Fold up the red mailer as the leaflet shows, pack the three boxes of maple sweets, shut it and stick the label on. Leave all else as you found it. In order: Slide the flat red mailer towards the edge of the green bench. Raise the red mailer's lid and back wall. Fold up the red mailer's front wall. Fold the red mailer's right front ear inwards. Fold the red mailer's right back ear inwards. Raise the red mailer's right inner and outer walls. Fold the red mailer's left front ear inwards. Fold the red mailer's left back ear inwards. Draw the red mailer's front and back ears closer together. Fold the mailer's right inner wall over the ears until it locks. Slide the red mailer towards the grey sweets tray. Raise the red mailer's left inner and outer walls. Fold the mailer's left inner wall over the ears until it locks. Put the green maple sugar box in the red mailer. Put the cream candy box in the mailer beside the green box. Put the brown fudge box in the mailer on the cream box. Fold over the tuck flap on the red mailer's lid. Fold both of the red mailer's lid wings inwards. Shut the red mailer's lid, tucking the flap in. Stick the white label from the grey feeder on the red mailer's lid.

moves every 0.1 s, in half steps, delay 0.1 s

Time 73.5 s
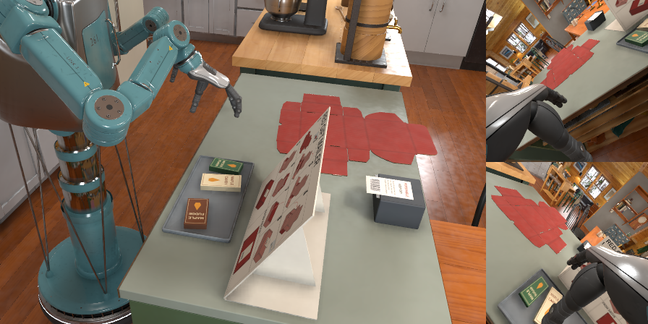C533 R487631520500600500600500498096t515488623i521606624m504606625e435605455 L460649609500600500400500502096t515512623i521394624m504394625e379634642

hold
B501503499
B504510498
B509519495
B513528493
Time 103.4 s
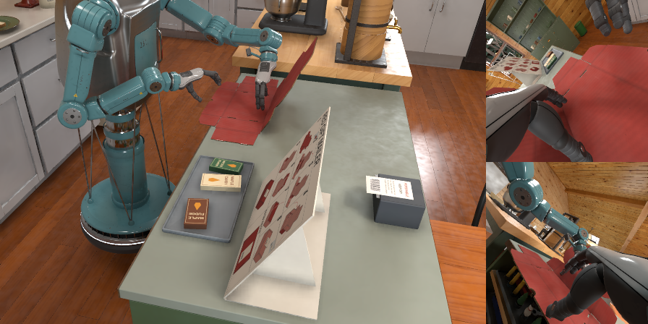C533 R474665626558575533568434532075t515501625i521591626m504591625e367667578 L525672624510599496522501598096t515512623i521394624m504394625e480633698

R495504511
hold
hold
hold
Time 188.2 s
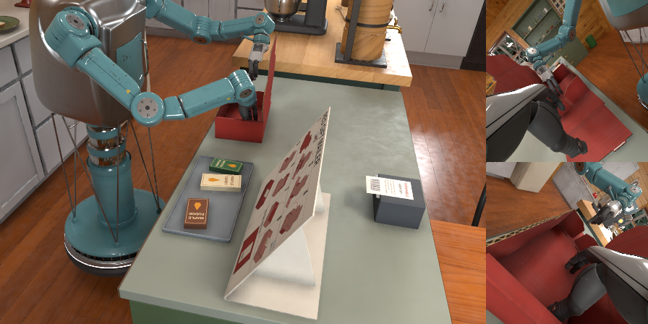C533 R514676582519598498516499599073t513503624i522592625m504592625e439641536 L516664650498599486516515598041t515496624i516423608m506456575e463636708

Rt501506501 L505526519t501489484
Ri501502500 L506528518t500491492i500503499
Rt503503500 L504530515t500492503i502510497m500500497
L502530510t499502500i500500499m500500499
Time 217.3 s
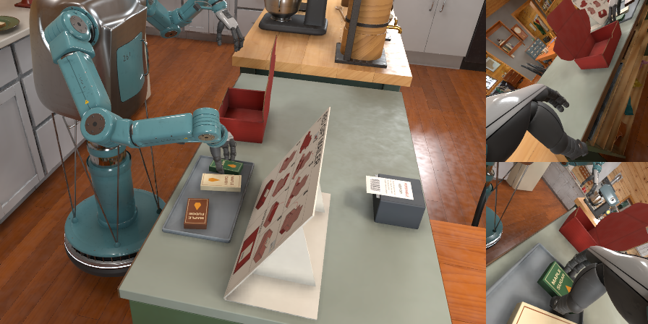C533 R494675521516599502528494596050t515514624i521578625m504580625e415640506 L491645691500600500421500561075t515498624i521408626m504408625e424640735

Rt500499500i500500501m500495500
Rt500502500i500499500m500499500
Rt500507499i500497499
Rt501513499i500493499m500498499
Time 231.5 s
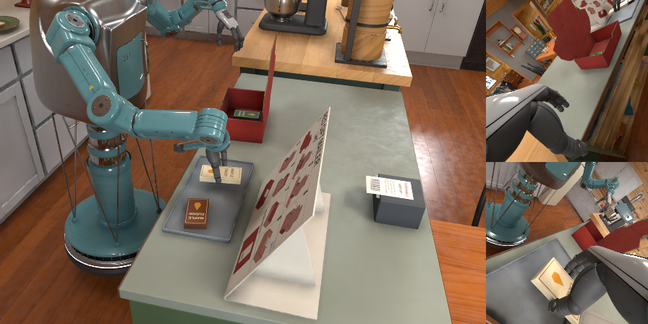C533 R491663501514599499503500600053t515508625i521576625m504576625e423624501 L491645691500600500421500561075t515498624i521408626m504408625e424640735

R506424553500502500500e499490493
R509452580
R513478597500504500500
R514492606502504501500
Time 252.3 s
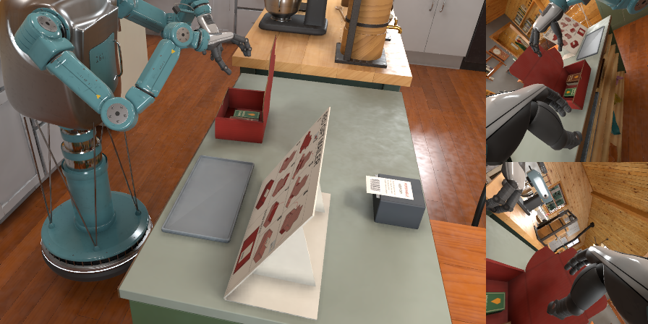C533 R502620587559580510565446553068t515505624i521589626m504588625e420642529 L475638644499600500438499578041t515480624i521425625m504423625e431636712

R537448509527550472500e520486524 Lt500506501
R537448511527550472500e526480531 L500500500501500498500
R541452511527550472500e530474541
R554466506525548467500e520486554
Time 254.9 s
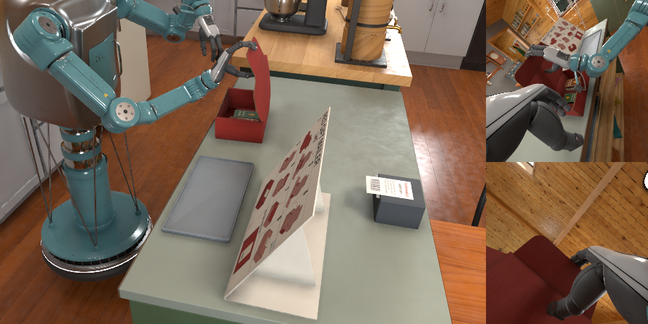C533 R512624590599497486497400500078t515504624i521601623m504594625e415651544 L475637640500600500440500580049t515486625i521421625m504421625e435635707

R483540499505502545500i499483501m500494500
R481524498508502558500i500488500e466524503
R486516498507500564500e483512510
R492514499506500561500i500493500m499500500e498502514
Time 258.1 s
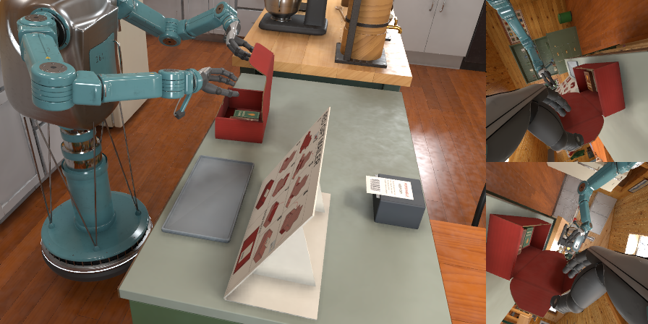C533 R499629552591535521481490598049t515515624i522579625m504580625e399601485 L513635639578544455548505588049t515486625i521421625m504421625e431640708

R568534477492480492500 L553512488498516484500
R551524487500488496500 L536510492497508492500
R524510495 L518504494
R505502498 L503500499501500498500
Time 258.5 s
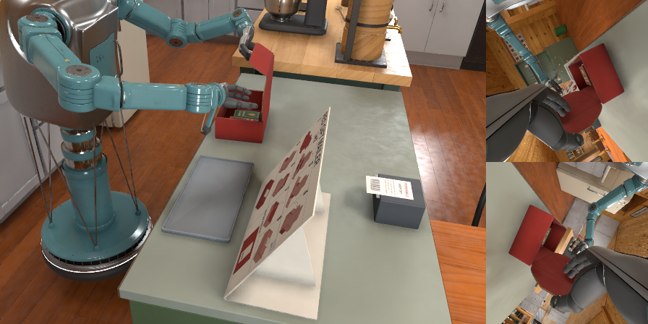C533 R511636546589533532466500594049t515515624i522579626m504580625e410606493 L524637636576533444559501581049t515486625i521421625m504421625e438638699

hold
hold
hold
hold
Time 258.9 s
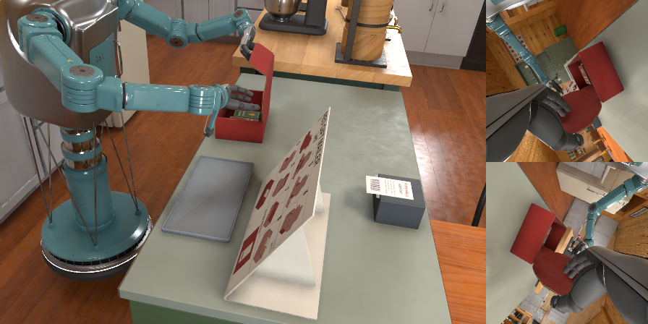C533 R512636546589533532466500594049t515515624i522579626m504580625e411606493 L525636636576532444559500581049t515486625i521421625m504421625e439637698

R527504498501496498500 L526504496498504499500
R551506502502492496500 L549508486498508499500
R551508524 L544508464499508497500
R533506545 L520504448501500498500
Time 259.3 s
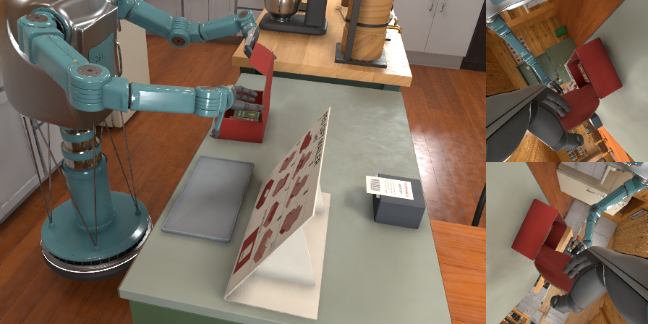C533 R517637546588531535463500593049t515515624i522579626m504580625e416607498 L530637634575532442561501579049t515486625i521421625m504421625e443634694

R512500549498514499500 L497500451500484500500
R498500540498532499500 L488500462500468500500
R488500528500546500500 L482502477502454501500
R484498523501554498500 L478500484500444500500
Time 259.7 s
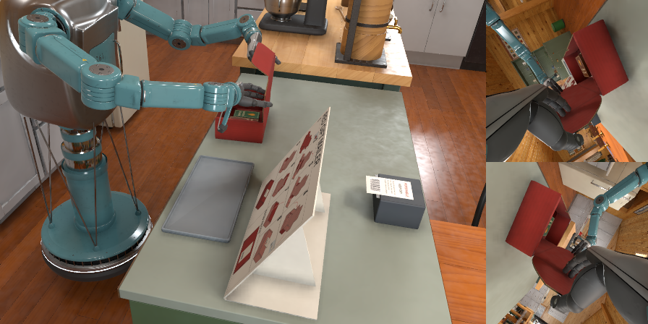C533 R522638554591531526473501596049t515515624i522579626m504579625e418608500 L531638625580531449553500585050t515486625i521421625m504421625e442637690

R484498523501556498500t500501500 L478500484499444497500
R484498523501554498500e514444508 L478498480499446497500
R484498528500550496500t500504500e525460524 L477498473498452495500t500496499e471546461
R481498535497546492500t499502500e533480534 L473496467498456490500t500497499
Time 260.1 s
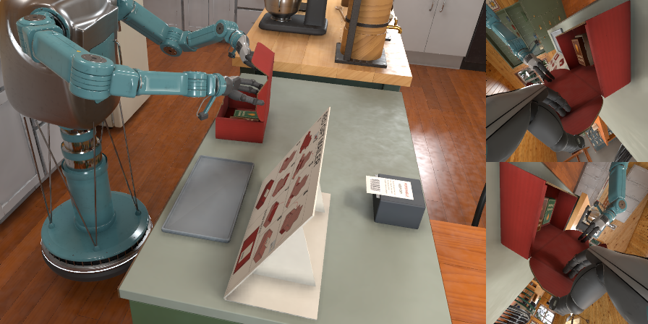C533 R519637557595530489512500599053t515511624i522579626m504579625e417599497 L528638623594531485516499599053t515490625i521421625m504421625e434646693

R481498544497532488500t500506500i499497500m500498500e533498536 L474496465499468487500t500492500i500502500m500501500
R487498547495518487500t500511499i499494499m500496499 L476496464499480487500t500488500i500506500m500503500
R493498547496508490500t501517499i499491499m500495499 L482496460501490487500t500483499i500509499m500505499e485518459
R499498548496502490500t500502500i500503500m500502500 L488500456502496490500t499499500i500497500m500499500e498504475
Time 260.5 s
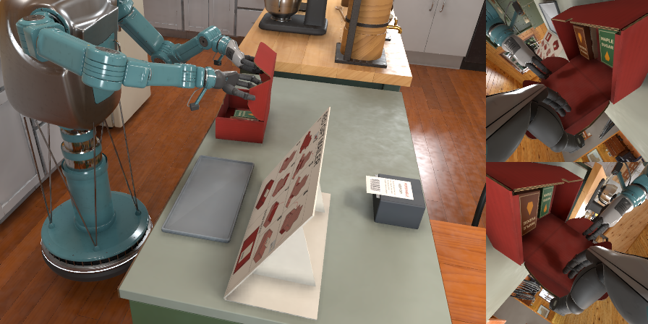C533 R515637564591522465536500593049t515513624i521576625m504577625e423597504 L522636617597522507493501600049t516486624i521424625m504422625e427656680

R503498534 L495500470502500494500t499504500e503498488
Rt500494500 L497500486t499507501e502498494
Lt500503500e502500501
hold
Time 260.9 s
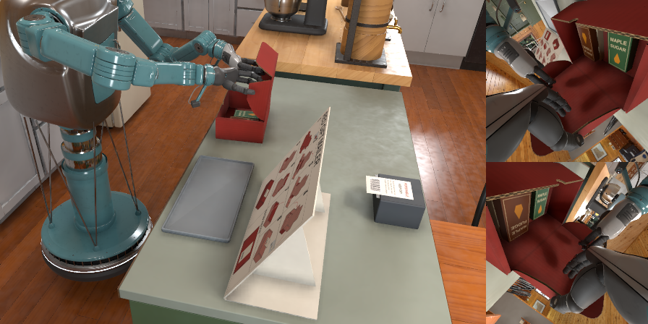C533 R515636571592517464537500593050t515513624i521579625m504579625e426599508 L521636611598518508492500600051t515487625i521421625m504422625e427656677

hold
Rt499502500 Lt500498499
Ri500499500m500499500 Lt500499499i500501500m500501500
R499500502i500495500m500495500 L501502498501500498500t500499500i500505500m500505500
R498500504499500497500t500501500 L497502497
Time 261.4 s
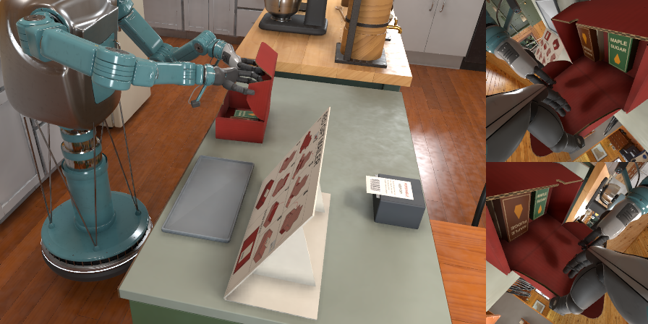C533 R515636571592517464536500593052t516512624i521579625m504579625e426599508 L521636611598518508492500600053t515489624i521421625m504421625e427656677

R498500504499498497500i500495500m500495500 L496500498500502496500i500505500m500504500
R497500503499496497500i500495500m500495500 L498500499i500505500m500504500
R497500501498496495500i500495500m500495500 L498500499502504496500t500499500i500505500m500504500
R497500501498496495500i500495500m500495500 L498500499502506496500i500505500m500504500
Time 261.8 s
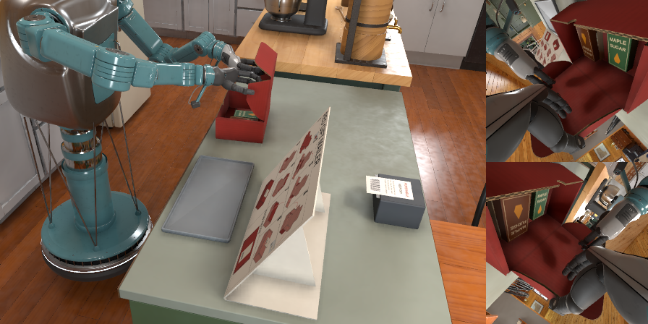C533 R515636571592516465535500594047t516511624i521573625m504573625e426600508 L520636611599515507493500600048t515490624i521427625m504427625e427657678

R498500499499496497500i500495500m500495500 L499498502500506496500i500505500m500504500
R498500499499494497500i500495500m500495500 L499500502499504497500i500505500m500504500
R499500497i500495500m500495500 L497500501501504498500i500505500m500504500
R498500495498496499500i500495500m500495500 L498500506501504498500i500505500m500504500
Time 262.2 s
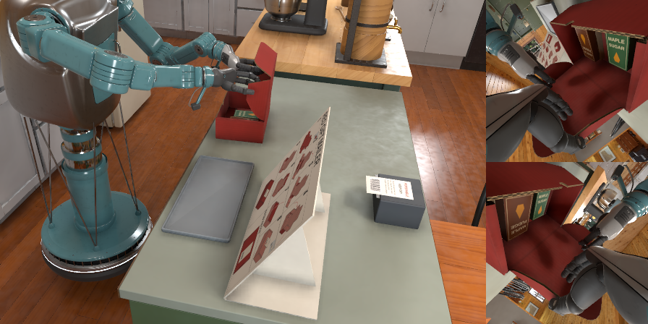C533 R514636571594513468532500595041t516511624i521567625m504567625e425601507 L520636611599513503496500600043t516490624i521433625m504432625e427656680

R496500494500494500500i500495500m500495500 L498500510500504500500i500505500m500504500
R494500489i500494500m500495500 L499500513500506500500i500505500m500504500
R495500487500496500500t499501500i500494500m500495500 L499500513500506500500i500505500m500504500
R495500487500496500500i500494500m500495500 L498500514500504500500i500505500m500504500
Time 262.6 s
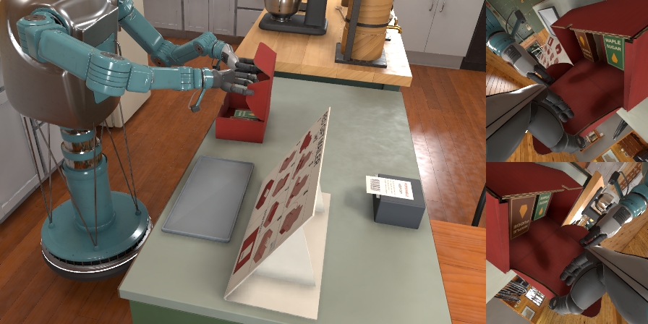C533 R514636570595512471529500596034t516511624i521560626m504560625e423601505 L520636612599512500500500600037t516490624i521439625m504437625e427655685

R496500490500494500500i500494500m500495500 L499500513500504500500i500505500m500505500
R497500492i500494500m500495500 L499500508500504500500i500505500m500505500
R499500497500496500500m500495500 Li500506500m500505500
R498500499t500508500i500497499m500500499 L497500501500502500500m500505500
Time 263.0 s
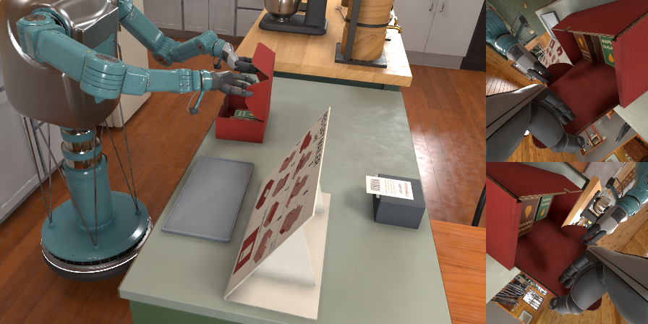C533 R513636568596512475525500597027t516511624i521553626m504554625e421602502 L519636615599512497503500600031t516490624i521445626m504442625e428653689

Rt500515499i500494497m500499499 Lm500505500
Rt501521497i499491495m500498498 L498502499t500493500i500502499m501500500
R499500502t501520496i499491495m500496498 Lt500487499i500505498m500500499
Lt500481498i499508496m500502498
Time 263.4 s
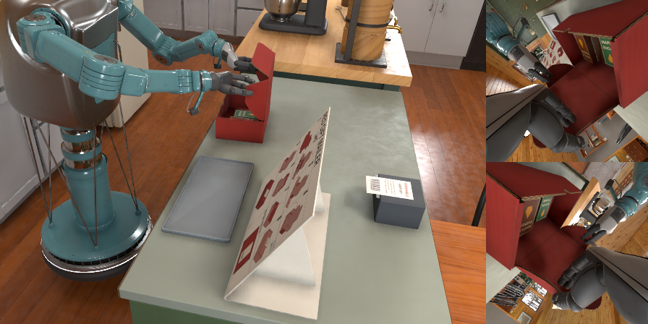C533 R513636567596512476524500597012t516522624i520546623m504552624e421602501 L519636615599512496504500600025t516489624i521450625m504448625e428653690

Rt501513497i500493498m500494499 Lt501478496i499511495m500505497
Rm500494499
Rt501513497i499491497m501494499 Lt501486497i499508497m500506499
Rt501516496m501494499 Lt501488497m500505500
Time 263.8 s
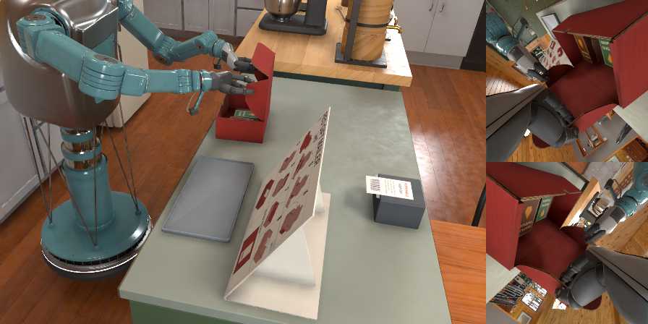C533 R512636568596512476524500597000t516529623i523542622m504545622e421602501 L519636615599512496504500600002t516472623i520458622m504451622e428653690

Rt501517496 Lt501487497m500505500
Rt501517495 Lt501484496m501506499
Ri500492496 Lt501483496i498507496
hold
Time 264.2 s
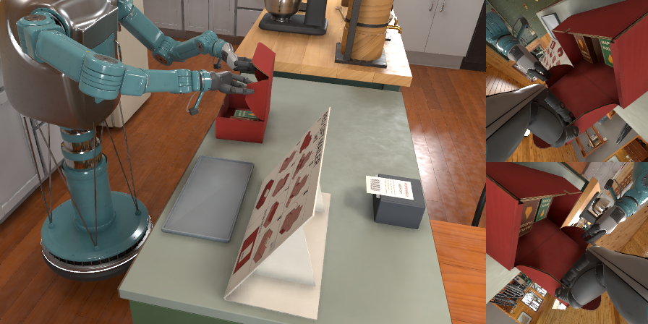C533 R512636568596512476524500597000t516529624i519542622m505543623e421602501 L519636615599512496504500600000t515471623i521459622m505457623e428653690

Lt502483495i498508496
hold
hold
R486512507498500495500 L484510497500500496500
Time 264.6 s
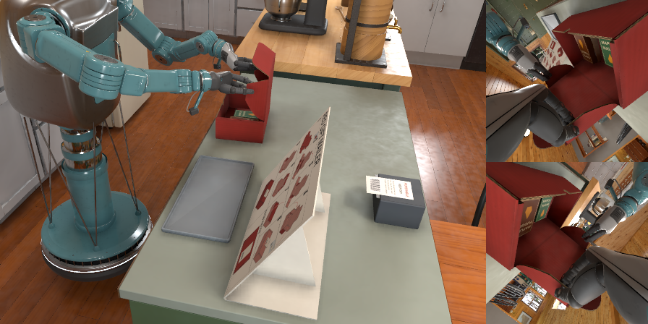C533 R512636568596512476524500597000t516529624i520542623m505543623e421602501 L519636615599512496504500600000t515471623i520458622m505457623e428653690

R473520512498500490500 L467520495500500489500
R463528510499500491500e494526498 L460528498
R462530508 L460530502
R463536506500500500500 L462536503
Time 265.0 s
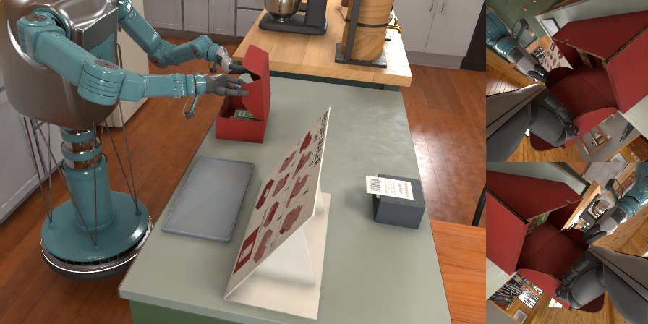C533 R508639569597507476524500597000t515530623i520542623m505543623e420606501 L514639615600507496504500600000t515471624i520458622m505458623e422657690

R467536506t503517495i499490495 L466536503
R479524504 L480524502
L491510501
hold
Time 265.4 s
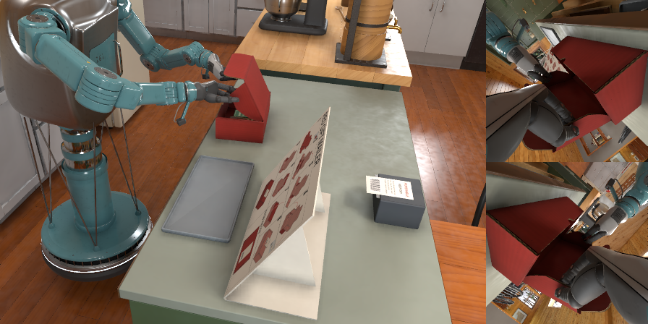C533 R501645570597507476524500597000t515529624i520542623m505543623e418610500 L507645616600507496504500600000t515471624i520458623m505458623e415661692

R500502500
L498502499500500500500
hold
hold
R493514501 L494512499
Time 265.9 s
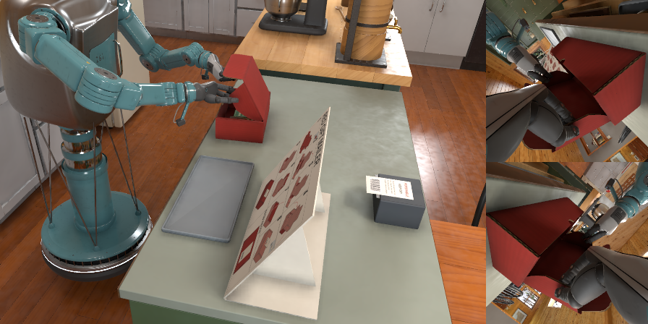C533 R501645570597507476524500597000t515529624i521542623m505542623e418610500 L507645616600507496504500600000t515471624i520458623m505458623e414661692

R486526503 L487526501t504483495i499509495
R484534502t504517495 L484532502
R486530503 L487530501
R492520503 L492520499
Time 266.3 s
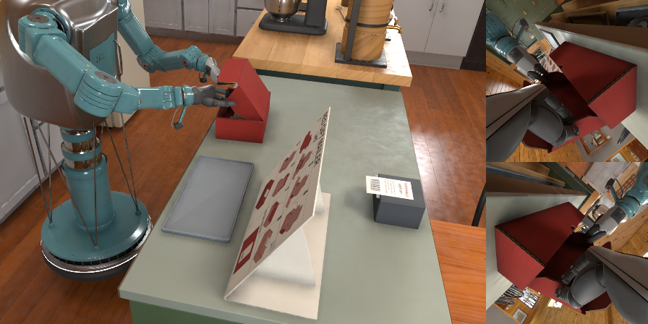C533 R499649571597507476524500597000t516529624i521542623m505542623e417613500 L505650616600507496504500600000t516471624i520458623m505458623e411663692

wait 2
L500500500
hold
Rt502509498i499495498m500499500
Rt501500500i500501500m500499500
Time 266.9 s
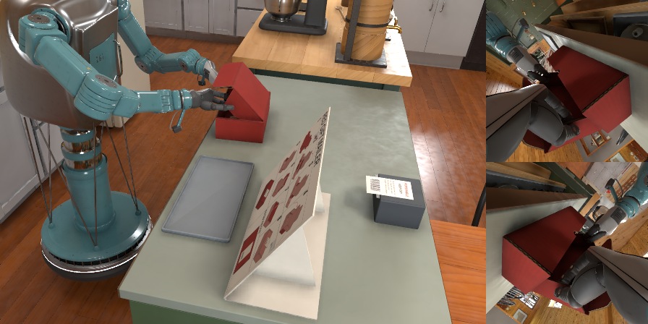C533 R498652571597507476524500597000t516529624i521542623m505542623e417615501 L504652616600507496504500600000t516471624i520457623m505458623e409664692

Rt500499500m500501500
Rt500499500i500502501m500502500
Rt500500499i501504502m500503500
Rt501499499i501505502m500504500
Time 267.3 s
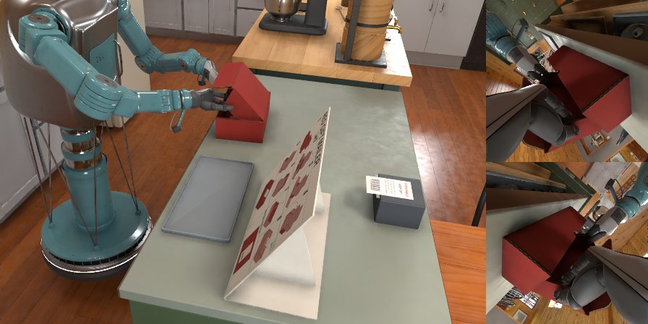C533 R498652571597507476524500597002t516525624i520542623m505543623e417615501 L504652616600507496504500600000t516471624i520457623m505458623e409663692

Rt500494500i501516503m500514501
Rt500489500i500523502m500522502
Rt500483500i500529502m500525502
Rt500481499i500521500m499524501 Lt503484495i499511494m499501499
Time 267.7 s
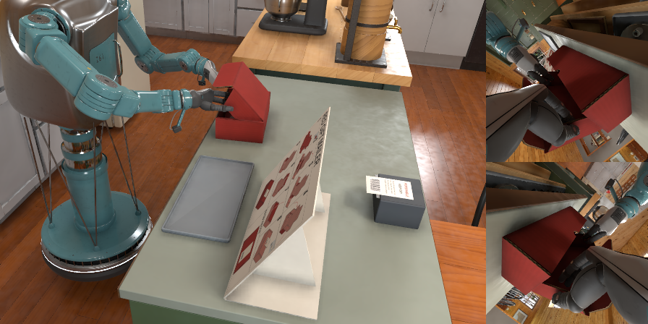C533 R498652571597507476524500597028t515517624i521560626m505560624e417615501 L504652616600507496504500600000t516471624i520458623m505458623e409663692

Rt500483500i500522500m499519501
Rt499486500i500519499m499520500
Rt500494500 Lm500501500
Rt500499500
